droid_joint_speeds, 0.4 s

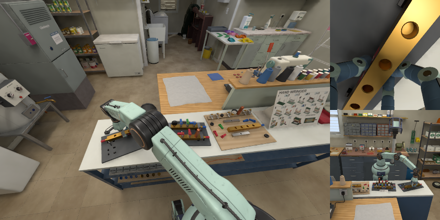R joints -41 64 48 -8 65 27, 497 441 35, 0 -5 -100, 96 29 -1, 18, tips 0 -29 146, 7 10 142, -5 9 142. Torso joints 284. Base. Head -6 47. Camera 52 203 715, 68 -7 -73, -11 -99 0

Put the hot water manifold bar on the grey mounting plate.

[-0.01, -0.04, -0.01, 0.00, 0.05, 0.00, 0.98, 0.000, 0.000, 0.000, 0.000, 0.000, 0.000, 0.000, 0.000, 0.000, 0.000, 0.000, 0.000, 0.000, 0.00, 0.00]
